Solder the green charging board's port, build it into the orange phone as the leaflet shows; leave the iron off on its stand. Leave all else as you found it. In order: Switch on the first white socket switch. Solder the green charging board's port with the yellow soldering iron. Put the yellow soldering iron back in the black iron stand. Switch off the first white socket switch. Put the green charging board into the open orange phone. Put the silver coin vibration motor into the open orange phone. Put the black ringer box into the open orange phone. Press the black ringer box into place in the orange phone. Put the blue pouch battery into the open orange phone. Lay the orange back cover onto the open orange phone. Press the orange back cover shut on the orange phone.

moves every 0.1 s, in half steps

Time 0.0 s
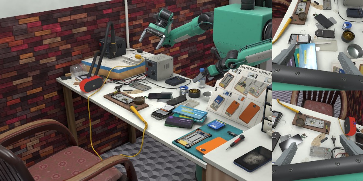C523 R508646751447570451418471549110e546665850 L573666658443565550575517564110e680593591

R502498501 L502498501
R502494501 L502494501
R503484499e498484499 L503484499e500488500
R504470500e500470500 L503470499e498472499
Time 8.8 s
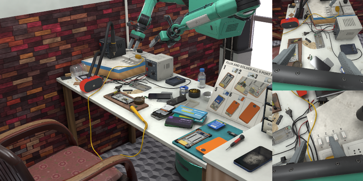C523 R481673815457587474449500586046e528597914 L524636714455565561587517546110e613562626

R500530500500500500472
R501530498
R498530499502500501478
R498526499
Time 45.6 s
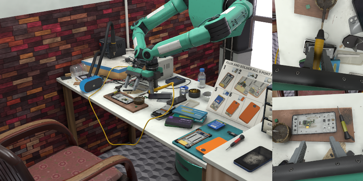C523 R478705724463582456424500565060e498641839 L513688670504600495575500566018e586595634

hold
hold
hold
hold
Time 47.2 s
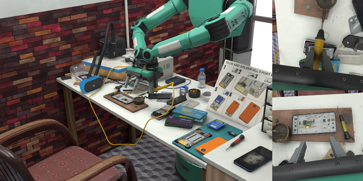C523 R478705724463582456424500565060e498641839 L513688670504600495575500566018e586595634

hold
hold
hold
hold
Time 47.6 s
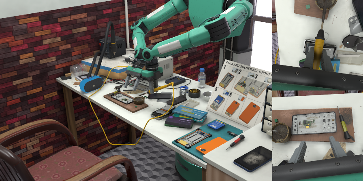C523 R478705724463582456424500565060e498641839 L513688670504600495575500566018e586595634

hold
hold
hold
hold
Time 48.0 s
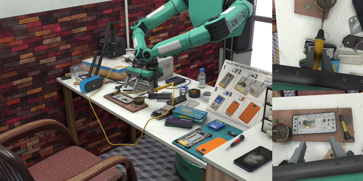C523 R478705724463582456424500565060e498641839 L513688670504600495575500566018e586595634

hold
hold
hold
hold
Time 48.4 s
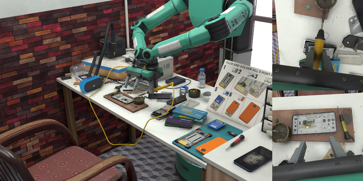C523 R478705724463582456424500565060e498641839 L513688670504600495575500566018e586595634

hold
hold
hold
hold
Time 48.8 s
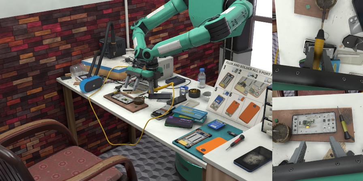C523 R478705724463582456424500565060e498641839 L513688670504600495575500566018e586595634

hold
hold
hold
hold
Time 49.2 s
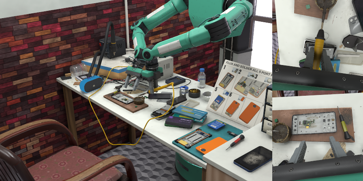C523 R478705724463582456424500565060e498641839 L513688670504600495575500566018e586595634

hold
hold
hold
hold
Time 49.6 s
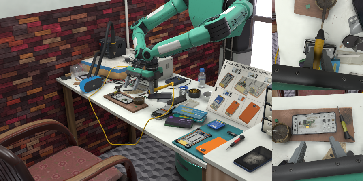C523 R478705724463582456424500565060e498641839 L513688670504600495575500566018e586595634

hold
hold
hold
hold
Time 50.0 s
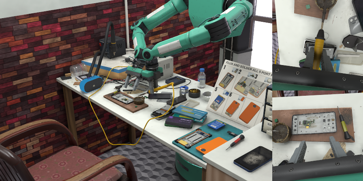C523 R478705724463582456424500565060e498641839 L513688670504600495575500566018e586595634

hold
hold
hold
hold
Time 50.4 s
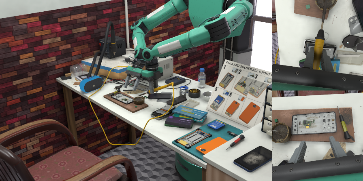C523 R478705724463582456424500565060e498641839 L513688670504600495575500566018e586595634

hold
hold
hold
hold
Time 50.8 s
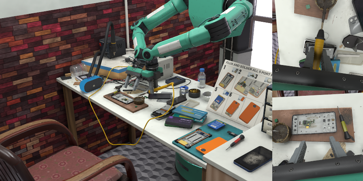C523 R478705724463582456424500565060e498641839 L513688670504600495575500566018e586595634

hold
hold
hold
hold
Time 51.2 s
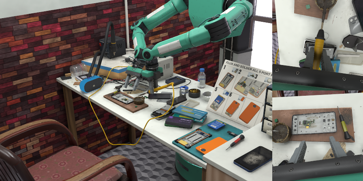C523 R478705724463582456424500565060e498641839 L513688670504600495575500566018e586595634

hold
hold
hold
hold
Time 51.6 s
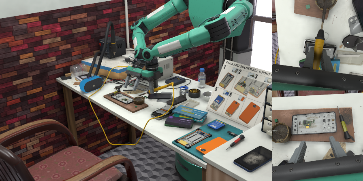C523 R478705724463582456424500565060e498641839 L513688670504600495575500566018e586595634

hold
hold
hold
hold
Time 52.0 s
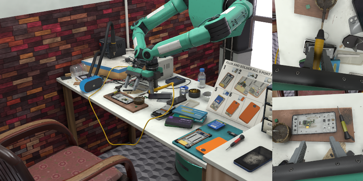C523 R478705724463582456424500565060e498641839 L513688670504600495575500566018e586595634

hold
hold
hold
hold
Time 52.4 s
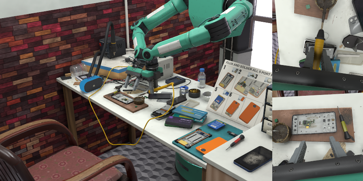C523 R478705724463582456424500565060e498641839 L513688670504600495575500566018e586595634

hold
hold
hold
hold
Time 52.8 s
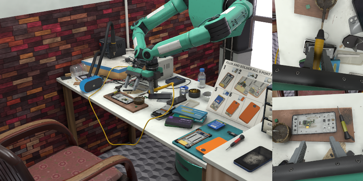C523 R478705724463582456424500565060e498641839 L513688670504600495575500566018e586595634

hold
hold
hold
hold
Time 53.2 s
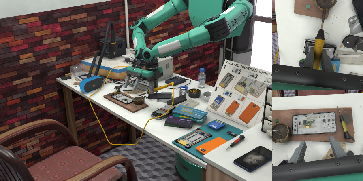C523 R478705724463582456424500565060e498641839 L513688670504600495575500566018e586595634

hold
hold
hold
hold
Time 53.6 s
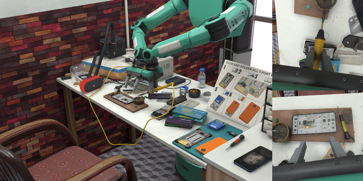C523 R478705724463582456424500565060e498641839 L513688670504600495575500566018e586595634

hold
hold
hold
hold
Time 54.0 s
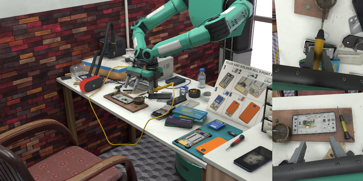C523 R478705724463582456424500565060e498641839 L513688670504600495575500566018e586595634

hold
hold
hold
hold
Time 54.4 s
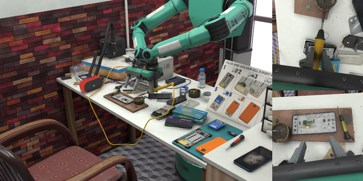C523 R478705724463582456424500565060e498641839 L513688670504600495575500566018e586595634

hold
hold
hold
hold
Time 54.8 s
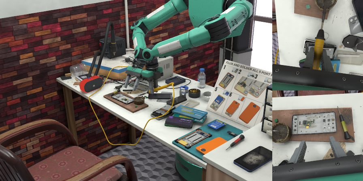C523 R478705724463582456424500565060e498641839 L513688670504600495575500566018e586595634

hold
hold
hold
hold
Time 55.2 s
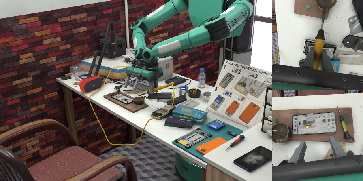C523 R478705724463582456424500565060e498641839 L513688670504600495575500566018e586595634

hold
hold
hold
hold
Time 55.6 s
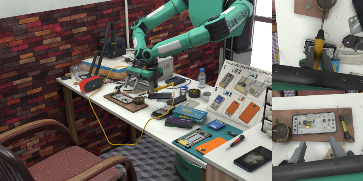C523 R478705724463582456424500565060e498641839 L513688670504600495575500566018e586595634

hold
hold
hold
hold
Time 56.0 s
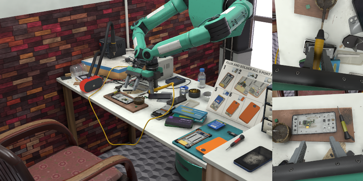C523 R478705724463582456424500565060e498641839 L513688670504600495575500566018e586595634

hold
hold
hold
hold
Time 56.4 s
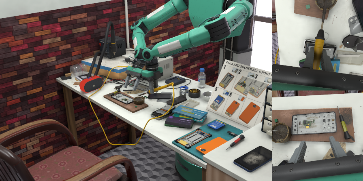C523 R478705724463582456424500565060e498641839 L513688670504600495575500566018e586595634

hold
hold
hold
hold
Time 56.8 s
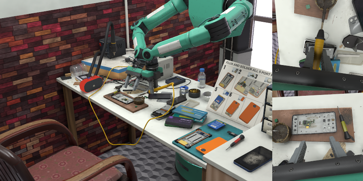C523 R478705724463582456424500565060e498641839 L513688670504600495575500566018e586595634

hold
hold
hold
hold
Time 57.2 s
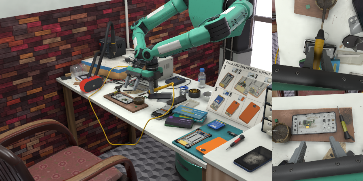C523 R478705724463582456424500565060e498641839 L513688670504600495575500566018e586595634

hold
hold
hold
hold
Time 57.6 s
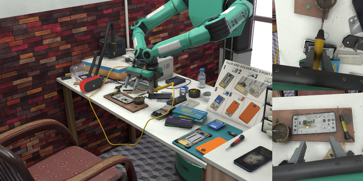C523 R478705724463582456424500565060e498641839 L513688670504600495575500566018e586595634

hold
hold
hold
hold
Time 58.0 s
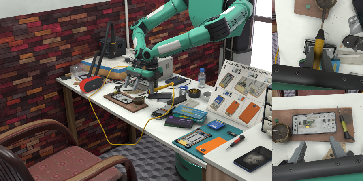C523 R478705724463582456424500565060e498641839 L513688670504600495575500566018e586595634

hold
hold
hold
hold
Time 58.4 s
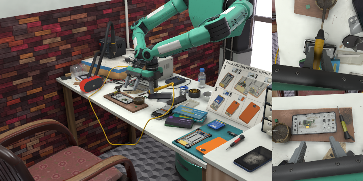C523 R478705724463582456424500565060e498641839 L513688670504600495575500566018e586595634

hold
hold
hold
hold
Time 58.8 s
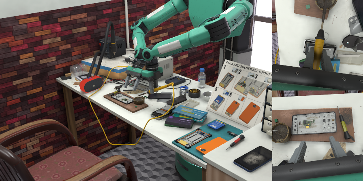C523 R478705724463582456424500565060e498641839 L513688670504600495575500566018e586595634

hold
hold
hold
hold
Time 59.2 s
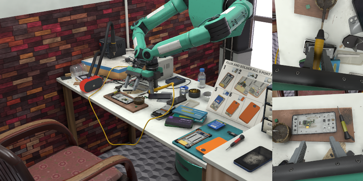C523 R478705724463582456424500565060e498641839 L513688670504600495575500566018e586595634

hold
hold
hold
hold
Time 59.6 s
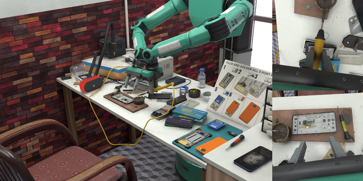C523 R478705724463582456424500565060e498641839 L513688670504600495575500566018e586595634

hold
hold
hold
hold
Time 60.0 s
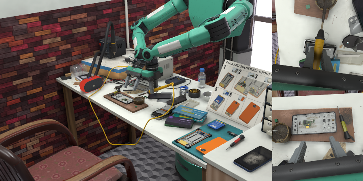C523 R478705724463582456424500565060e498641839 L513688670504600495575500566018e586595634

hold
hold
hold
hold
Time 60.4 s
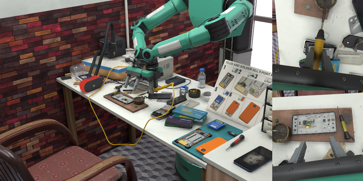C523 R478705724463582456424500565060e498641839 L513688670504600495575500566018e586595634

hold
hold
hold
hold
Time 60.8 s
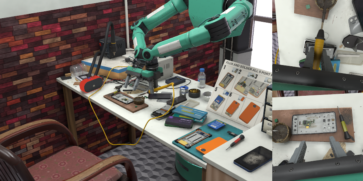C523 R478705724463582456424500565060e498641839 L513688670504600495575500566018e586595634

hold
hold
hold
hold
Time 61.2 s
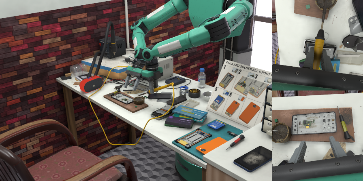C523 R478705724463582456424500565060e498641839 L513688670504600495575500566018e586595634

hold
hold
hold
hold
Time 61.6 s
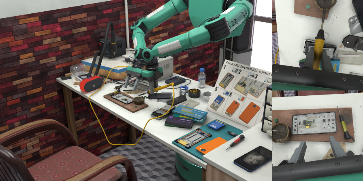C523 R478705724463582456424500565060e498641839 L513688670504600495575500566018e586595634

hold
hold
hold
hold
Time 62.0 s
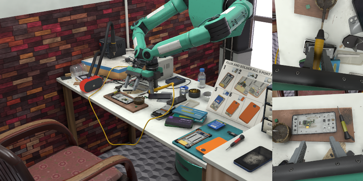C523 R478705724463582456424500565060e498641839 L513688670504600495575500566018e586595634

hold
hold
hold
hold
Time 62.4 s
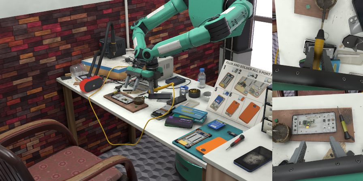C523 R478705724463582456424500565060e498641839 L513688670504600495575500566018e586595634

hold
hold
hold
hold
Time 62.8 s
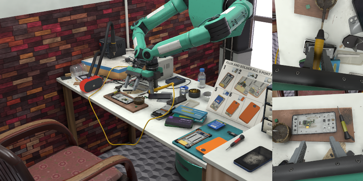C523 R478705724463582456424500565060e498641839 L513688670504600495575500566018e586595634

hold
hold
hold
hold
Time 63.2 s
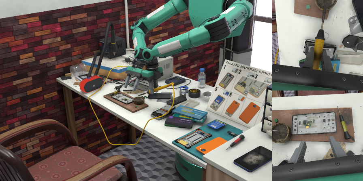C523 R478705724463582456424500565060e498641839 L513688670504600495575500566018e586595634

hold
hold
hold
hold
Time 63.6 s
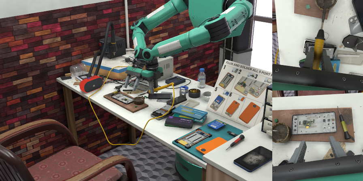C523 R478705724463582456424500565060e498641839 L513688670504600495575500566018e586595634

hold
hold
hold
hold
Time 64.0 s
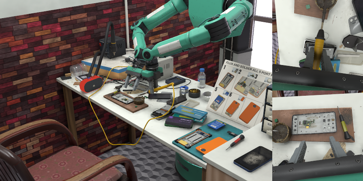C523 R478705724463582456424500565060e498641839 L513688670504600495575500566018e586595634

hold
hold
hold
hold
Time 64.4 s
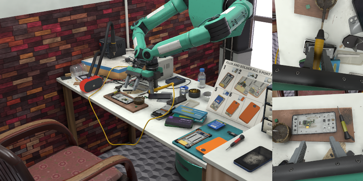C523 R478705724463582456424500565060e498641839 L513688670504600495575500566018e586595634

hold
hold
hold
hold
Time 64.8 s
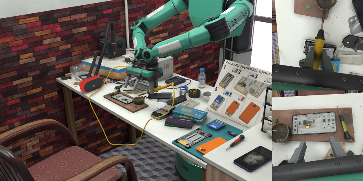C523 R478705724463582456424500565060e498641839 L513688670504600495575500566018e586595634

hold
hold
hold
hold
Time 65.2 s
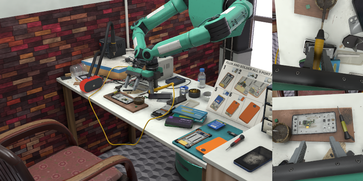C523 R478705724463582456424500565060e498641839 L513688670504600495575500566018e586595634

hold
hold
hold
hold
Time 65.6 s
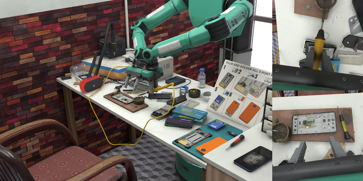C523 R478705724463582456424500565060e498641839 L513688670504600495575500566018e586595634

hold
hold
hold
hold
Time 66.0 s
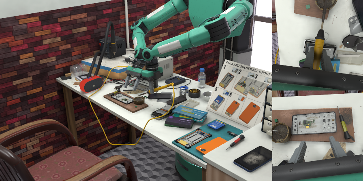C523 R478705724463582456424500565060e498641839 L513688670504600495575500566018e586595634

hold
hold
hold
hold
